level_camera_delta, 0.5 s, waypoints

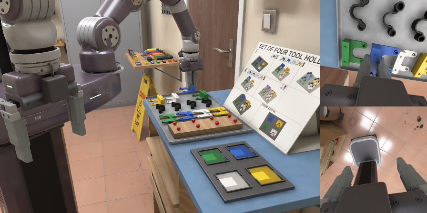R -190 214 410, 0 100 0, -59 0 -81, 94. L 126 370 1189, 1 100 0, -97 1 -23, 17. Base. Camera 444, -2 37 93, 100 4 0

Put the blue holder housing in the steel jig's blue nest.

R501500499500500500500 L547482313500500500483 B500500500
